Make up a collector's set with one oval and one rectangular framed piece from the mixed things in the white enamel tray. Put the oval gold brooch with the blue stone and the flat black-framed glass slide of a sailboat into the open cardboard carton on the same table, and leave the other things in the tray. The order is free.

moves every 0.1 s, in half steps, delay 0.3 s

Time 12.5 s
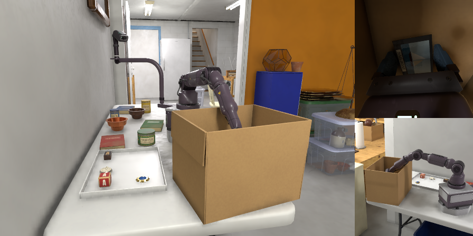C514 R536603410471594480443500582094e535514479

hold
R500476500
R500448502
R497420504e503436519
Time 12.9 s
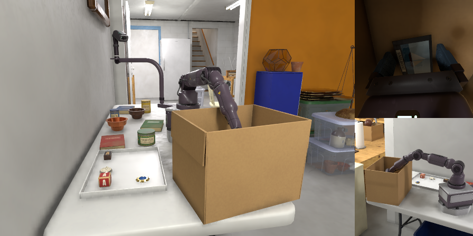C514 R536603410471594480443500582094e535514479

R493404507498502502500e500424524
R490396511e491420529
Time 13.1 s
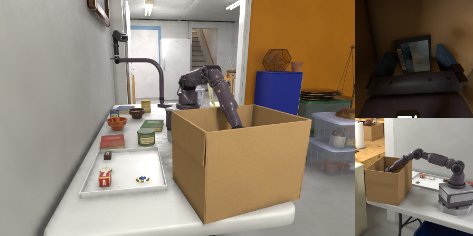C514 R536600410471594480443500582094e535512479

R486394514498502500500
R479396515498504500500
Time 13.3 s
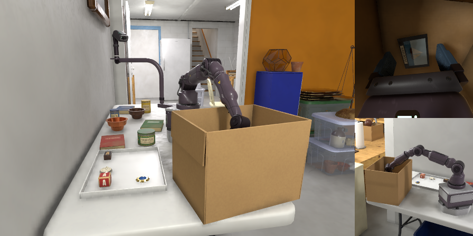C514 R536590410471593479443501582094e535505481

R473398518498504502500
R465400517498504502500
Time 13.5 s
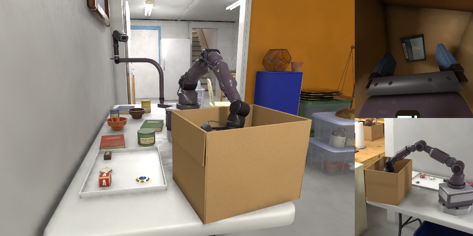C514 R535578412471593478443501582094e534496484

R459402516498504502500
R451406515498504502500
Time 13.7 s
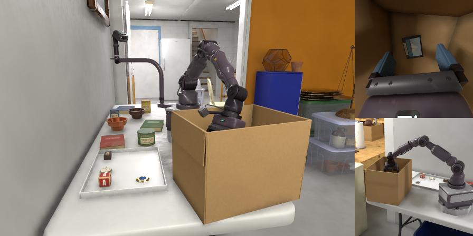C514 R532567414470593478445502583094e532488488

R441410513496506501500
R429420511
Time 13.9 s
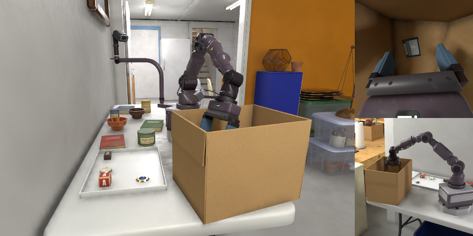C514 R528555416470592477446503584094e530481493

R420432510498506500500
R408452508498506500500
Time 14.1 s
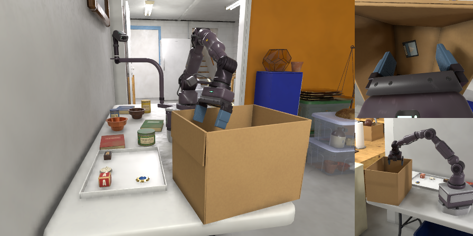C514 R522545417469592476447504585094e527475497

R400474507498504502500
R398502507498504502500
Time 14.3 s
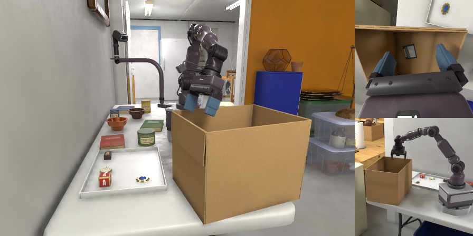C514 R514536419468592476449505586094e523470501

R400526507498504500500
R406548508
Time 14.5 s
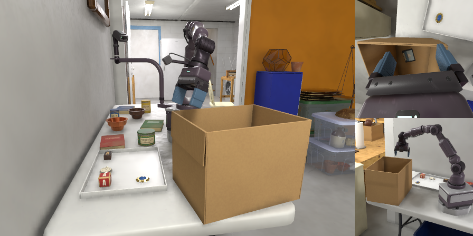C514 R503532420468591476450506587094e519468504

R414562509500502500500
R425574513502500500500e475520480
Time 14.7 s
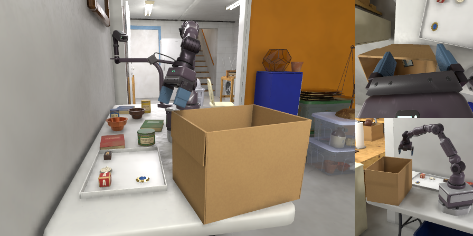C514 R492533421467591475452506587094e515467505

R437582517502498500500e475524476
R450592523504494499500e475526476
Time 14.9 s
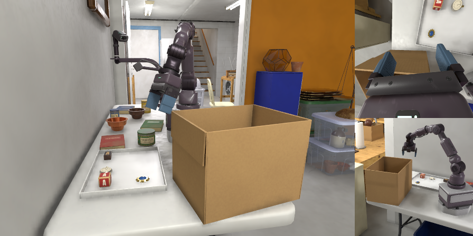C514 R482539422467591476452506588094e510468504

R462598526506492499500e476530474
R474600526506492499500
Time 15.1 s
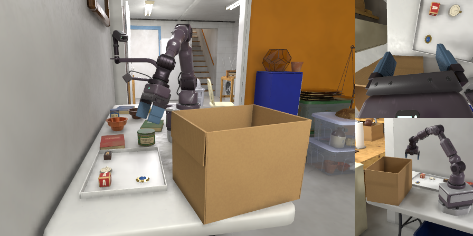C514 R474548424468592476452506588094e507470502

R486602524506492499500
R493600521506494501500
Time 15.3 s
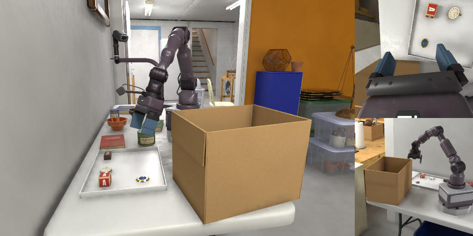C514 R470556426469592477450505587094e504473499

R495592517504494501500
R498574510
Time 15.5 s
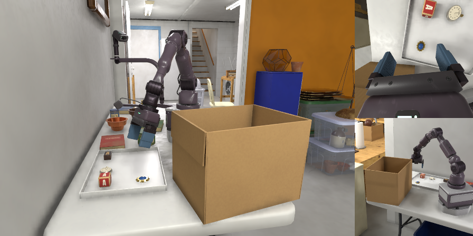C514 R467567429470593478448503585094e501477496

R499554504
R502528500
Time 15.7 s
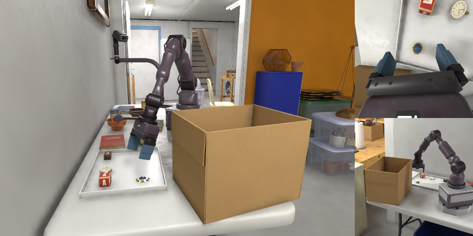C514 R466581432470593480445500584094e500482492

hold
R500500500
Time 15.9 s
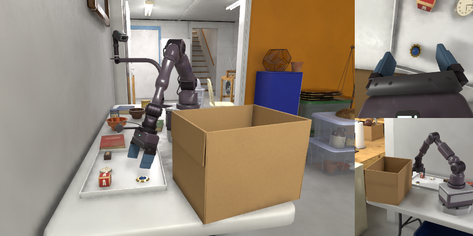C514 R465588432471593480444500583094e499486489

hold
R500504500502500500474
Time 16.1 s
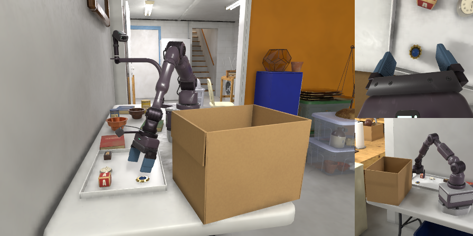C514 R466591432471593480444500583094e499489488

R500518500
R500536498
R498544498
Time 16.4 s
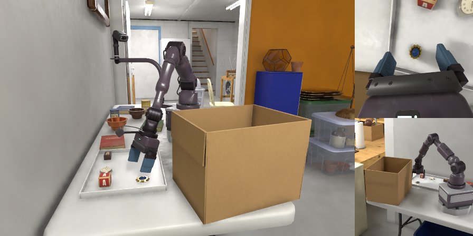C514 R466591432471593480444500583094e499489488

R498544498
R500536498
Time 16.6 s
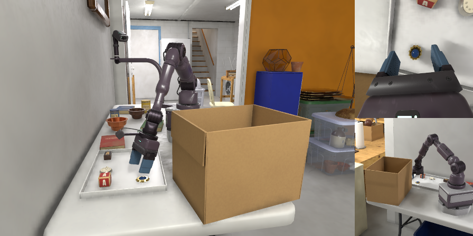C514 R466594432470594481444499583068e499490487

R500524498
R500510500
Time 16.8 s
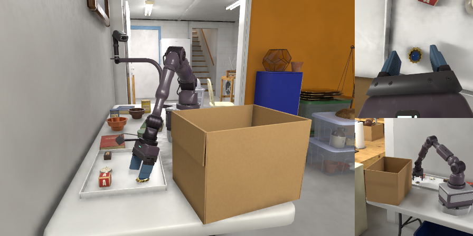C514 R465599432470594481444499583068e499494485

hold
hold
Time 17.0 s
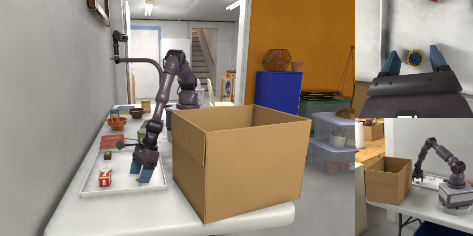C514 R465602432471594481444500583068e499497483

R500500500500500500468
hold
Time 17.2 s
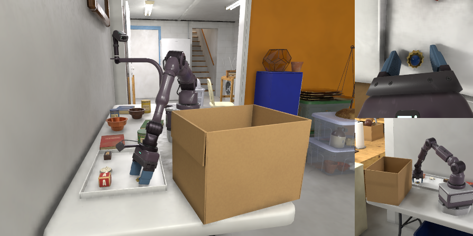C514 R465603432470594481444500583068e499498483

hold
hold
hold
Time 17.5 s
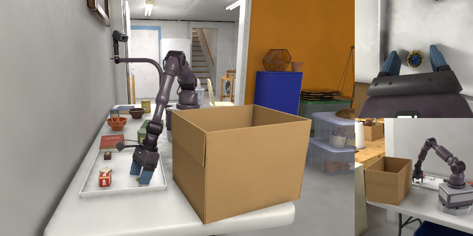C514 R465603432470594481444500583067e499498483

hold
R500500500500500500495
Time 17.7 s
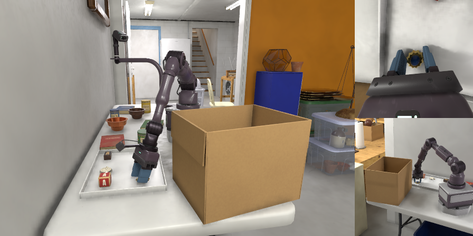C514 R465603432470594481444500583040e499498483

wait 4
R500474500
R500450500
R500442500
R500450500
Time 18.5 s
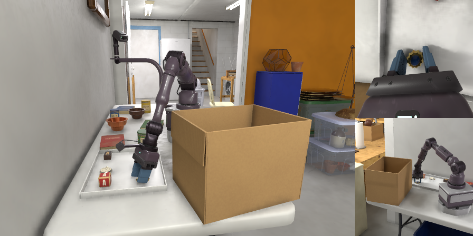C514 R465603432470594481444500583040e499498483

R500470502
hold
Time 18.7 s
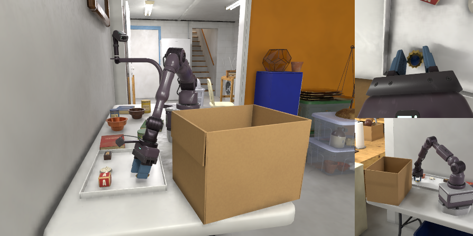C514 R465598432470593480444500583040e499494485

hold
R500500498
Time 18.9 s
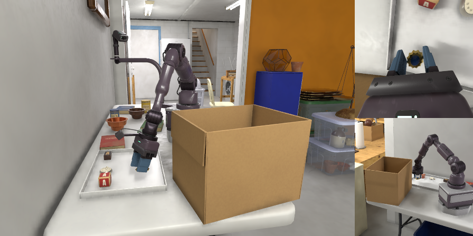C514 R465593432470593480444500583040e499490487

R500496498
R500478498
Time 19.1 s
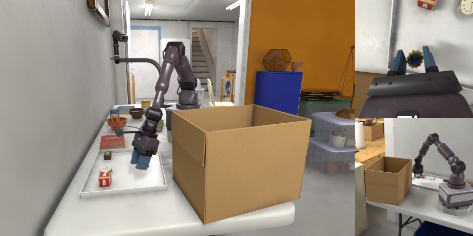C514 R465591432470594481444500583040e499489488

R500452498
R503426496500498498500e504456529
R505408493
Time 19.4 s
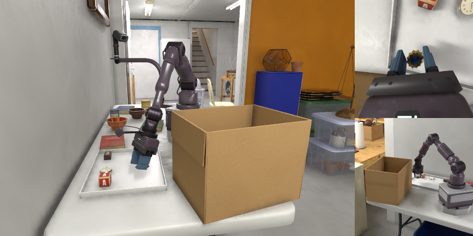C514 R465590432470594481444500583040e499489488

R508400489500498500500
R512400488500496500500
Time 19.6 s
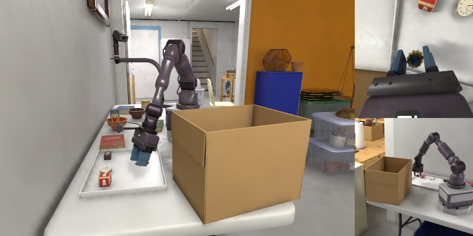C514 R465587432470593480444500583040e499486490

R519400485500496498500
R523400483500496498500
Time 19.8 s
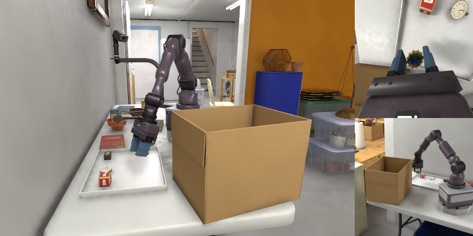C514 R466575431471594480443500582040e500480494

R531404484500496500500
R541408486500496500500
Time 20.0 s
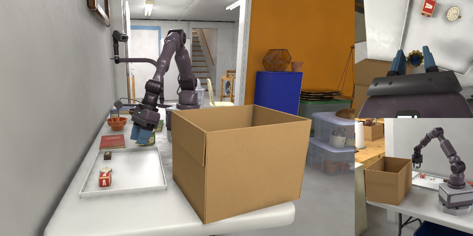C514 R467564430472594480442500582040e500475498

R554414488500494500500
R566422490500494500500
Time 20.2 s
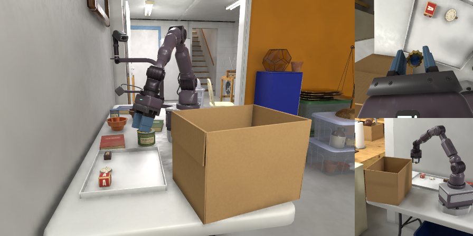C514 R469555428472594479441501581040e501471502

R578436492500496500500
R588454491500494502500
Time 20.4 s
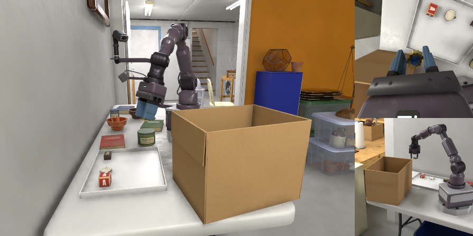C514 R474542426473594479440501580040e503469505

R596476493500494502500
R600500495500496500500
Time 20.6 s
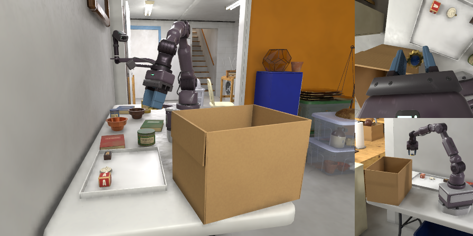C514 R481533425473594478438501578040e506466507

R596524493500496502500
R592546492502494502500
